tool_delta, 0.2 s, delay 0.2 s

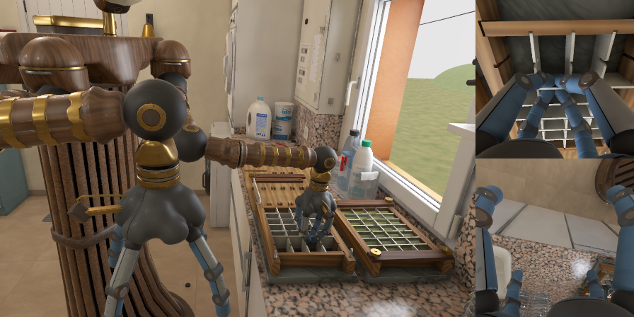R -105 374 411, 0 100 0, 45 0 89, 195, tips 0 -110 179, 109 0 179, 0 109 179, -109 0 179. L 272 616 909, -3 100 -1, -66 -3 -75, 7, tips 0 13 178, 13 0 178, -1 -13 178, -13 0 178. Base. Camera 697, 1 35 94, 100 -4 0

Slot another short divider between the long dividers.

R500500500500500500500r500500500 L500499501500500500497t500500499i500500500m501501499r501501499 B500500500
